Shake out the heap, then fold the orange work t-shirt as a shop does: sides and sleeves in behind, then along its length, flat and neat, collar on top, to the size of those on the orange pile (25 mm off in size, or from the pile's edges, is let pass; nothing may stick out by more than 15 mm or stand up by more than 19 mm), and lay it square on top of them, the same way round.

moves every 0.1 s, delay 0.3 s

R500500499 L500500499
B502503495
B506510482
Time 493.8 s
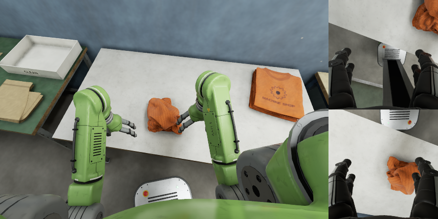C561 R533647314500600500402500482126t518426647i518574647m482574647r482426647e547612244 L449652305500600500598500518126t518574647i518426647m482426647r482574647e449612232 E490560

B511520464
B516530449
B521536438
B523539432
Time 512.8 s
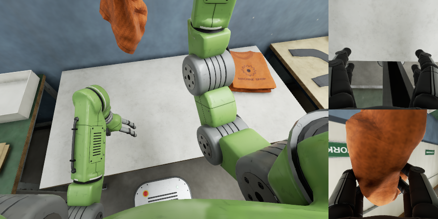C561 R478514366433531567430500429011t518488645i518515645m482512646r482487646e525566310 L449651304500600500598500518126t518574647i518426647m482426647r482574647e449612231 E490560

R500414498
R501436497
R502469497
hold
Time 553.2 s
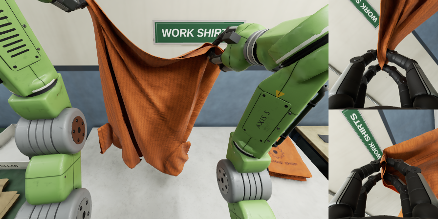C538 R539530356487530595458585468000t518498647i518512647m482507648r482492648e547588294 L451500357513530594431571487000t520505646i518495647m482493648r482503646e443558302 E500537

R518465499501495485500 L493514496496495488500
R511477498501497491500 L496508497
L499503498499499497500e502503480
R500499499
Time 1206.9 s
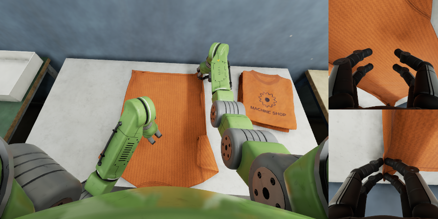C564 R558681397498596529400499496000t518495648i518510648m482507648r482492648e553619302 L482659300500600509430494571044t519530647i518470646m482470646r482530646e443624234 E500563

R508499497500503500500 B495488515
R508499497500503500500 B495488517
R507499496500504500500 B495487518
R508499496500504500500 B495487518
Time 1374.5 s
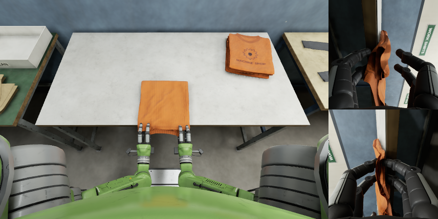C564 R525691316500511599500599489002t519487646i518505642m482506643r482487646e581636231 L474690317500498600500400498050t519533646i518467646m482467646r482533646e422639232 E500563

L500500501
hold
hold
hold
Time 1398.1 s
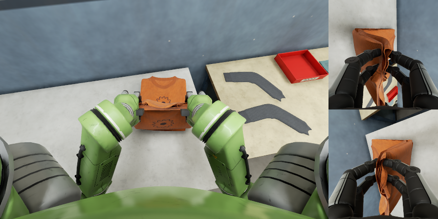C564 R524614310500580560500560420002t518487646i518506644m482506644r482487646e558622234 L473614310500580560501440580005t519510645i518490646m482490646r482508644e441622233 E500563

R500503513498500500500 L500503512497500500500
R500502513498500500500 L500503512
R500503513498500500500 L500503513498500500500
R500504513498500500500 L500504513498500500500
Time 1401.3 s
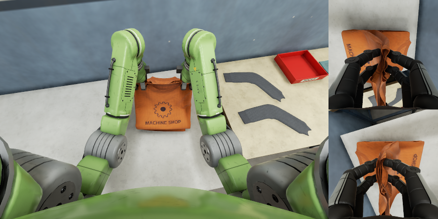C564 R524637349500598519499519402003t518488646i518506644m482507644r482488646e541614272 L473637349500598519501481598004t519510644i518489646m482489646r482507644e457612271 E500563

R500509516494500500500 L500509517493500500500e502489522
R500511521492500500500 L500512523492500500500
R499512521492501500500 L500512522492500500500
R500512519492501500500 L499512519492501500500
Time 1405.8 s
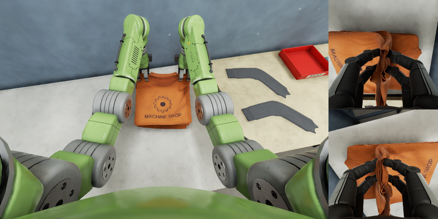C564 R524652369499600490499490400003t518488646i518507644m482507644r482488646e538605301 L473653370499599490502510599004t519509644i518489646m482489646r482507644e460602301 E500563

R501510515498500500500i500483491 L500510515499500500500
R501510513 L500509513499500500500
R501509511499501500500t500515493 L500509511499500500500
R501509510 L500510510
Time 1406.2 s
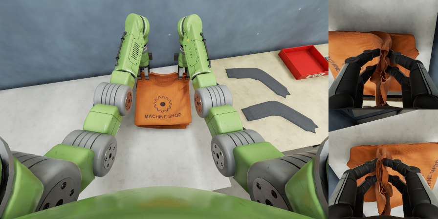C564 R524656375500599487499487401003t518488646i518507644m482507644r482488646e537603306 L473656376500599487502513599004t519509644i518489646m482489646r482507644e461601306 E500563

R500510509501500500500 L500510509
R500511509 L500510509
R500511508 L500510508
R501510508 L500511508
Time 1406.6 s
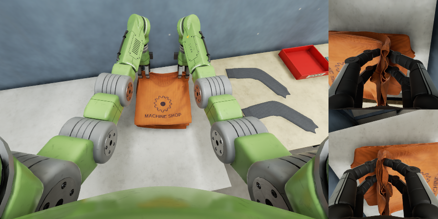C564 R524661380500599485498485401003t518488646i518507644m482507644r482488646e537600312 L473661381500599485502515599004t519509644i518489646m482489646r482507644e461597313 E500563

R501508506 L499509506
R500503503
L500499499
hold
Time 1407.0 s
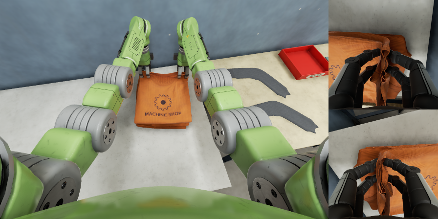C564 R524666384500599485498485401003t518488646i518507644m482507644r482488646e536596316 L474666385500599485502515599004t519509644i518489646m482489646r482507644e462593317 E500563

hold
hold
hold
hold
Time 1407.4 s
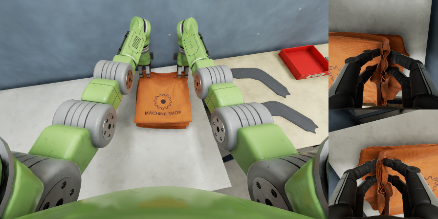C564 R524666385500599486498486401003t518488646i518507644m482507644r482488646e536594318 L474666386500599486502514599004t519509644i518489646m482489646r482507644e462591319 E500563

R501498496 L499498495
L499498494
hold
Lt500489496
hold
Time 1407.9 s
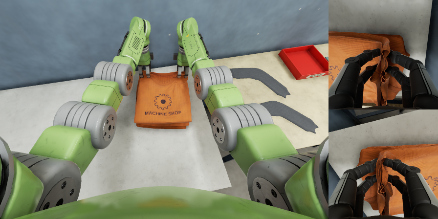C564 R524666385500599486498486401003t518488646i518507644m482507644r482488646e536595317 L473666386500599486502514599004t519509644i518489646m482489646r482507644e462592319 E500563

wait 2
Li500522489
hold
Lr500482492
R500499498t500511495i500489495m500489495r500516493 L500498498t500493497i500516492m500517492r500488495
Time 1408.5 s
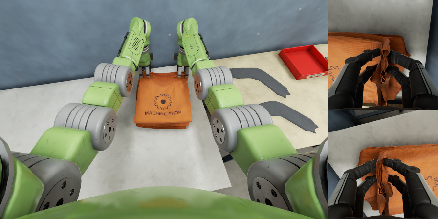C564 R524666385500599486498486401003t518488646i518507644m482507644r482488646e536595317 L473666386500599486502514599004t519509645i518489646m482489646r482507644e462593318 E500563

R500499500t500503499i500500499m500500499r500505498 L500499499501500500500t499500500i500505497m500505497r500499500
R501499501501500500500t500495500i500510502m500510502r500495500 L500499500t500508502i500494500m500494500r500510502
R501499500t500496501m500508502r500496501 L499500500501500500500t500506502i500496500m500496500r500509502
R501500500502500500500t500491501i500513502m500513502r500490501 L499498501t500510502i500490501m500490501r500513502
R500499500t500496500i500506501m500505501r500496501 L500499500501500500500t500504500i500496500m500496500r500505500
R500499500t500494500i500507500m500507500r500494500 L500498500502500500500t500506500i500493500m500493500r500507500
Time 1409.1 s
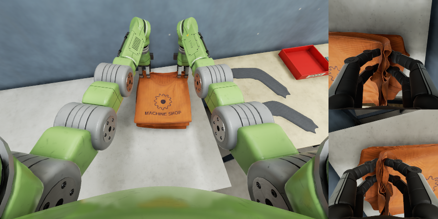C564 R524666386500599486498486401007t518487646i518510645m482511645r482487646e536594318 L474667386500599487502513599009t518512646i518488646m482488646r482510645e462592318 E500563

R500499500501500500500t500498500i500502500m500502500r500498500 L500499499t500501500i500498500m500498500r500501500
R501499500t500495500i500505500m500505500r500494500 L499499500501500500500t500505500i500494500m500494500r500506500
R500499499501500500500t500498500i500502500m500502500r500497500 L500499500501500500500t500502500i500497500m500497500r500502500
R500498500502500500500t500494500i500506500m500506500r500494500 L500499500502500500500t500506500i500494500m500493500r500506500
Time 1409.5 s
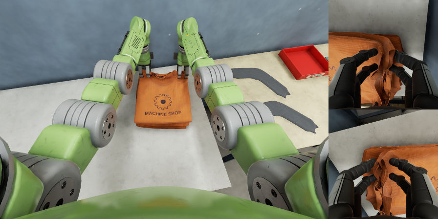C564 R524667387500599488498488401025t518479647i518521647m482521647r482480647e536593318 L473667388500599488502512599025t519521647i518480646m482480646r482520646e462591319 E500563

R500499501503500500500t500498500i500502500m500502500r500498500 L500499500503500500500t500502500i500498500m500498500r500502500
R501499501503500500500t500494500i500506500m500506500r500494500 L499499501503500500500t500506500i500494500m500494500r500506500
R501499501502500500500t500498500i500502500m500503500r500498500 L499499501503500500500t500502500i500498500m500498500r500502500
R501499501502500500500t500494500i500506500m500506500r500494500 L500499500t500506500i500493500m500494500r500507500
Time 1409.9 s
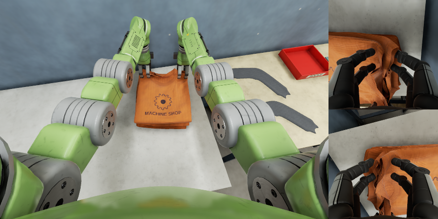C564 R524667388500599489498489401035t518474647i518525647m482525647r482475647e536593319 L474667389500599490502510599034t519525647i518475647m482475647r482525647e462590320 E500563

R500499501503500500500t500498500i500503500m500502500r500498500 L500499501502500500500t500502500i500498500m500498500r500502500
R500500501503500500500t500494500i500507500m500506500r500494500 L500499501503500500500t500506500i500493500m500493500r500507500
R500499501503500500500t500498500i500503500m500503500r500497500 L500499501503500500500t500502500i500498500m500498500r500502500
R501498501503500500500t500494500i500506500m500507500r500493500 L500499501503500500500t500506500i500493500m500493500r500507500
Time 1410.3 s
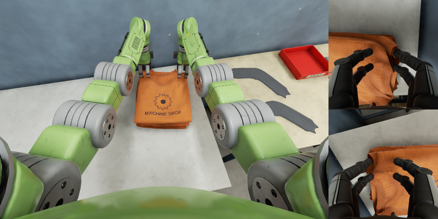C564 R524667390500600493498493400044t518469647i518530647m482530647r482470647e536593319 L473667391500600493502507600044t519530647i518470647m482470647r482530647e462592319 E500563

R501499500 L500498501i500495500
R501499500 L499499499502500500500
R500498499501500500500
hold
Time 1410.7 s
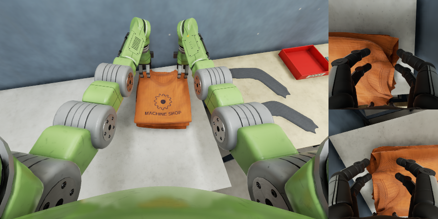C564 R524667392500600497498497400055t518464647i518535647m482535647r482465647e536596317 L474667393500600497502503600054t519535647i518465647m482465647r482535647e462593318 E500563

hold
R500491496 L500491496
R500485495501500500500 L500484495
R501482494 L500482494501500500500
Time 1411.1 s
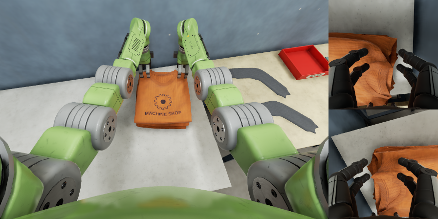C564 R524667392500600498498498400061t518461647i518538647m482539647r482461647e536596317 L473667393500600498502502600061t519538647i518461647m482461647r482539647e462594318 E500563

R501483493501500500500 L500483492502500500500
R500484491502500500500 L499484490502500500500
R500485487503500500500 L499485487502500500500
R500486485503500499500 L499487486503500500500
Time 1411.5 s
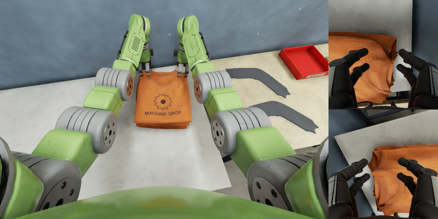C564 R524663392500600499498499400061t518461647i518538647m482539647r482461647e537598315 L473663392500600499502501600061t519538647i518461647m482461647r482539647e462596316 E500563

R500487484503500499500 L500487484503500500500
R500488484503500500500 L500487484503500500500
R500489485502500500500 L500488485502500500500
R500492491501500500500 L500493490501500500500
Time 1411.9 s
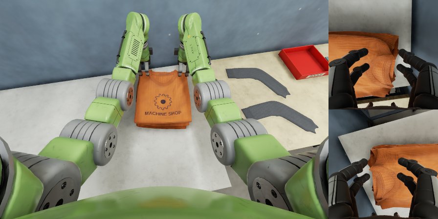C564 R524657388500600503498503400061t518461647i518538647m482539647r482461647e537604310 L473657388500600503502497600061t519538647i518461647m482461647r482539647e461603310 E500563

hold
R500500499
hold
L500499499
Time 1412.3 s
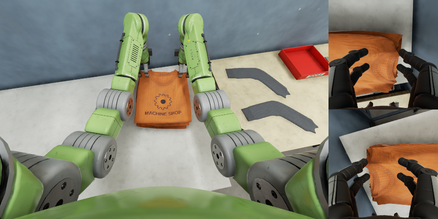C564 R524652383500600507498507400061t518461647i518538647m482539647r482461647e537609305 L473652384500600507501493600061t519538647i518461647m482461647r482539647e461607305 E500563

hold
L500498499
hold
hold
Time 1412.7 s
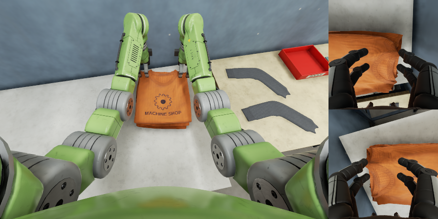C564 R524653383500600506498506400061t518461647i518538647m482539647r482461647e537608304 L473652383500600507501493600061t519538647i518461647m482461647r482539647e461607304 E500563

hold
R500501500t500505500i500495500m500495500r500505500 L500501500t500495500i500505500m500505500r500495500
R500502501 L500502501
R500503502t500505500i500495500m500495500r500505500 L500503502t500495500i500505500m500505500r500495500
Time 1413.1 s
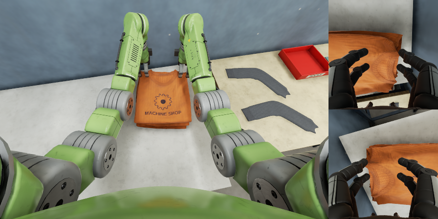C564 R524652383500600506498506400061t518461647i518538647m482539647r482461647e537608305 L473652384500600507501493600061t519538647i518461647m482461647r482539647e461606305 E500563

R501503503t500505500i500495500m500495500r500505500 L500503502t500494500i500505500m500505500r500495500
R501503503t500505500i500495500m500495500r500505500 L499503501t500494500i500505500m500505500r500495500
R501503502500499500500t500505500i500495500m500495500r500506500 L499503501t500494500i500505500m500505500r500495500
R501503502t500506500i500495500m500495500r500506500 L499503501t500494500i500505500m500505500r500495500
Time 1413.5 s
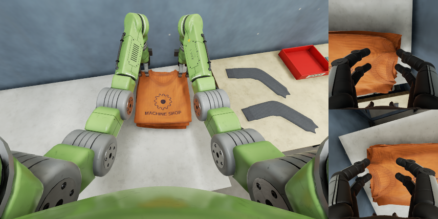C564 R524654384500600506498506400051t518467647i518534647m482534647r482466647e537608305 L473654385500600507502493600051t519533647i518466647m482466647r482534647e461606306 E500563

R500502502500500500500t500506500i500495500m500494500r500506500 L500503501t500494500i500505500m500505500r500495500
R500503502t500506500i500495500m500494500r500506500 L499503501500499500500t500494500i500505500m500505500r500495500
R501503502t500506500i500495500m500494500r500506500 L499503501t500494500i500505500m500505500r500495500
R501502502t500506500i500495500m500494500r500506500 L499503502t500494500i500505500m500505500r500495500
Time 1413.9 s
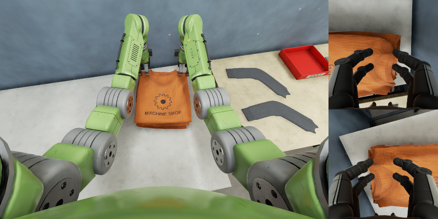C564 R524655386500600506499506400038t518474647i518528647m482528647r482473647e537608306 L473655386500600507501493600037t519525647i518472647m482472647r482528647e461606306 E500563

R501503502500500500500t500506500i500495500m500494500r500506500 L500503502500500500500t500494500i500505500m500505500r500495500
R501503502t500506500i500495500m500494500r500506500 L500503501t500494500i500505500m500505500r500495500
R501503502t500506500i500495500m500494500r500506500 L500503501t500494500i500505500m500505500r500495500
R500503502500499500500t500506500i500495500m500494500r500506500 L499503501500500500500t500494500i500505500m500505500r500495500
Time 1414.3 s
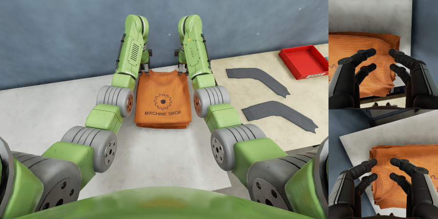C564 R525657387500600506499506400024t518482647i518522647m482521647r482480647e537607308 L473657387500600506501494600023t519517647i518478647m482478647r482522647e461606307 E500563

R500503502t500506500i500495500m500494500r500506500 L499503501t500494500i500505500m500505500r500495500
R501503502t500506500i500495500m500494500r500506500 L499503501t500494500i500505500m500505500r500495500
R501504502t500506500i500495500m500494500r500506500 L500503501500500500500i500506500m500505500r500495500
R501508501499500500500i500495500m500494500r500506500 L500507501499500500500i500506500m500505500r500495500
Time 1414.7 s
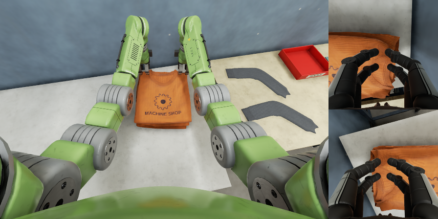C564 R525659388500600505500505400010t518489647i518516647m482514647r482487647e537606309 L473659388500600506501494600010t519509647i518484647m482484647r482516647e461605308 E500563

R501512501i500495500m500495500 L500512502i500506500m500505500r500495500
R501515501499500500500i500494500 L499514502499500500500i500506500m500506500r500494500
R500515501t500501499i500498499m500497498r500503498 L499513502m500506500r500494500
R500511501t500504498i500495497m500493497r500507497 L499511501t500495497i500507496m500506497r500494497
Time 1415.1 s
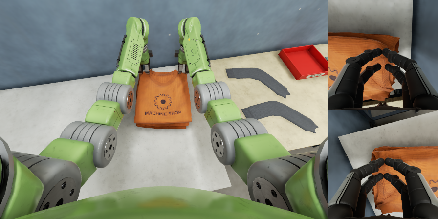C564 R525662390501600504500504400000t518496647i518510647m482507647r482493648e537605310 L473661389500600505501495600000t519505647i518490647m482490647r482511647e461604310 E500563

R500508500500500500500t500504498m500494497 L499509500500500500500t500490496i500510495m500508496r500492496
R500506499t500504498i500494498m500493497r500508497 L499507499t500485493i500518491m500516491r500484491
R501506499t500505498 L499506500t500481491i500525487m500522488r500478488
R501506499t500510496i500487494m500485493r500515493 L498507500
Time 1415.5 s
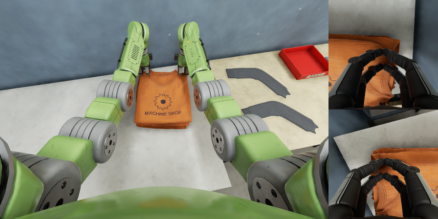C564 R525668391501600503500503400000t518496647i518508647m482506647r482494647e537604312 L472667390500600503500497600000t519505647i518493647m482494647r482506647e461604311 E500563

R501506500t500516492i500479489m500477488r500523487 L499507500
R500507500t500516491i500477487m500475486r500525486 L499507500i500525486
R501506499 L499507500
R500503499 L499504499
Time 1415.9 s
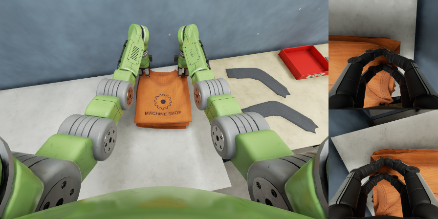C564 R525671391501600503499503400000t518497646i518508647m482506647r482495647e537603313 L472670391500600503500497600000t519502647i518492647m482495646r482505646e460603312 E500563

Ri500477488
hold
hold
hold
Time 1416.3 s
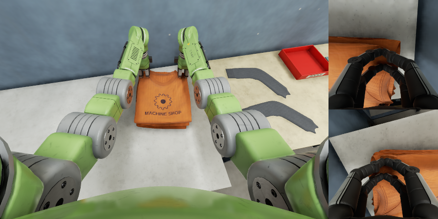C564 R525673392501600503499503400000t518498646i518508646m482505647r482495647e537603313 L472673392500600503500497600000t519502647i518492647m482495646r482505646e460603313 E500563

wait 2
R500498498 L499498498
R500494498 L499494498
R500490498 L500490498
R500487498 L500487498
R501486498 L500487498
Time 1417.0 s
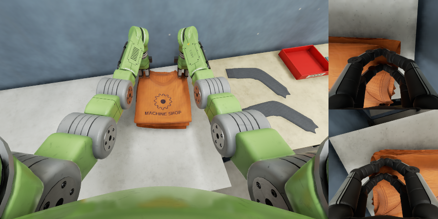C564 R525673392501600503500503400000t518498646i518508646m482505647r482495647e537603313 L471673392500600503501497600000t519502647i518492647m482495646r482505646e460603313 E500563

R501486498 L500487498
R500486497 L500486498
R499483494501500500500 L501482494501500500500
R498479490502500500500t500511494i500481491m500480490r500520490 L501479489502500500500
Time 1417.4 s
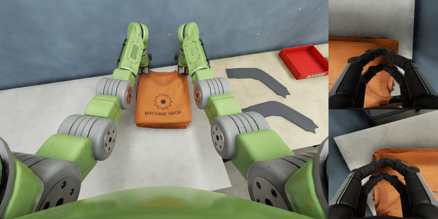C564 R525668392501600503499503400000t518498646i518508646m482505647r482495647e537603313 L471668392500600504501496600000t519502647i518492647m482495646r482505646e460603312 E500563

R498477486502500500500t500508495i500485493m500484492r500516492 L502477486502500500500t500492495i500516492m500512494r500488494
R498477487502500500500t500502498i500493497m500492496r500508496 L501477487502500500500
R499486492t500500499i500497499m500496498r500504498 L501485492t500495496i500512495m500508496r500492496
R499495497t500501499i500497498m500495497r500505497 Lt500498498i500506497m500503498r500497498
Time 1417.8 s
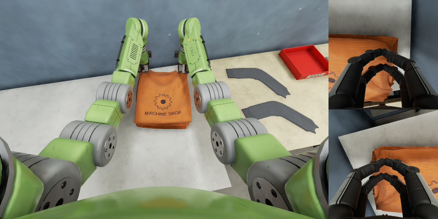C564 R525661389500600505499505400000t518498646i518508646m482505647r482495647e537605310 L472661389500600506500494600000t519502647i518492647m482495646r482505646e460604309 E500563

R500500499m500495497r500505497
Li500505498m500503499r500497499
Lt500497498m500503499r500497499
Rm500495498r500505498
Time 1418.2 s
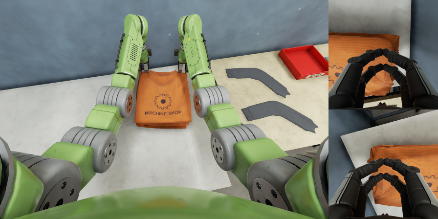C564 R524656388500600507499507400000t518495646i518508646m482506647r482494647e537607308 L472656388500600507500493600000t519505647i518493647m482494646r482506646e460606307 E500563

R500497491501500500500r500504498 L500497491
R499495481 L500495481501500500500
R498494473502500500500m500496498 L500494473502500500500i500504498
R498493469 L501493470
